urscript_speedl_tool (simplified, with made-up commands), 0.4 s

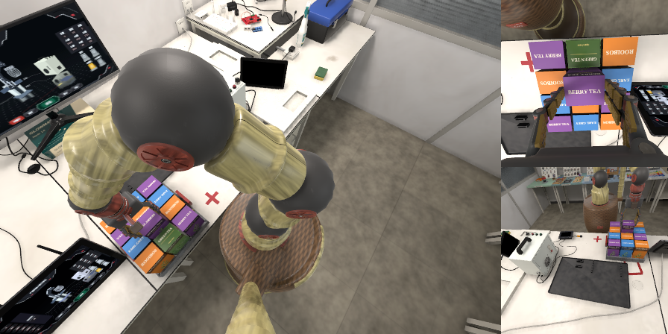R -366 720 148, 0 100 0, -61 0 -79, 80. Base. Camera 955, 0 89 45, 100 0 0

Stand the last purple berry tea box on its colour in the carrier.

speedl(in_tool([0.001, 0.001, 0.015, 0.00, 0.00, 0.00]), a=5)
rq_move(107)
set_base([0.000, 0.000, 0.000])
